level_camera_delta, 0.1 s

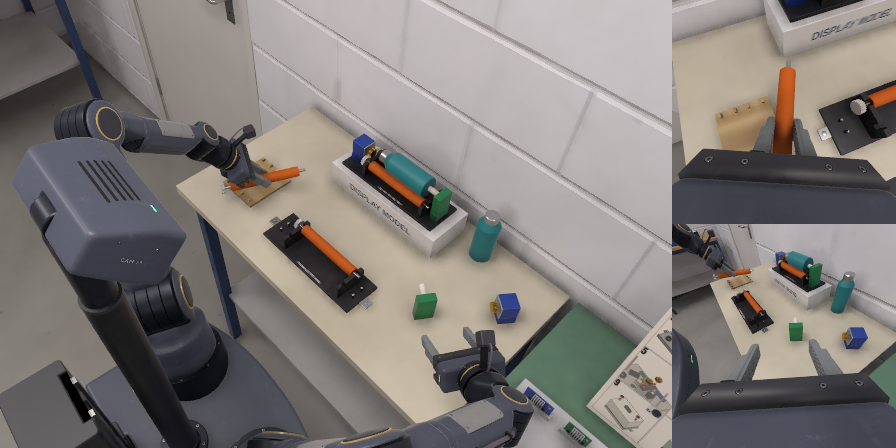R 212 973 514, -20 51 84, 97 2 22, 70. L -174 1091 1028, 57 79 24, 30 7 -95, 25. Base. Camera 1176, 1 78 63, 100 -1 0

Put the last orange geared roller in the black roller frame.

R499525548489503496500 L527495455504527501489 B500500500
